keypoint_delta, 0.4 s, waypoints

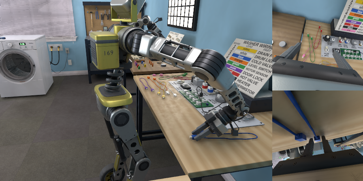R 264 498 684, -74 67 0, 0 0 -100, 28. L 219 202 1488, 71 70 6, 9 0 -100, 110. Base. Camera 515, 0 39 92, 100 0 0

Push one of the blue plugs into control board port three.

R500491500500499473500499529 L500500500 B500500500
